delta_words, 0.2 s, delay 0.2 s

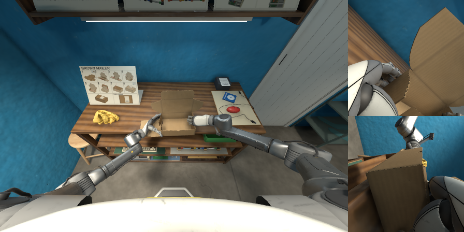R 132 683 487, -27 69 68, -96 -17 -21, 11, tips 17 38 133, 25 66 134, 6 66 134, -11 64 131. L -75 679 453, 100 5 5, 5 -1 -100, 104, tips 6 37 116, 26 -127 125, 6 -128 125, -11 -128 121. Base. Head 0 52. Camera 1544, 0 79 61, 100 0 0

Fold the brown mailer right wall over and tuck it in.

R right 1 down 5 away 1 ccw 2 tipleft 3 close 11t500511496i499493498m500497499r500497499 L left 1 down 2 tipright 2t498497501i500502501m500501500r500501500 B500500500
